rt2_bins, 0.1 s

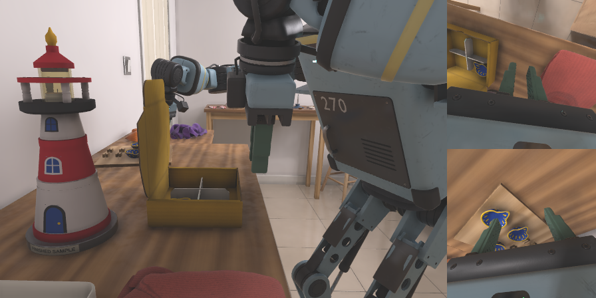R 545 -330 89, 18 -16 -97, 67 74 0, 76. L 475 242 178, -8 -25 -96, 32 91 -26, 20. Base. Camera 651 587 287, -33 -91 -25, -94 34 1

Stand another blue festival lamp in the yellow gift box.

0 138 112 129 128 128 116 79 128 128 128 128 128 128 209 128 128 128
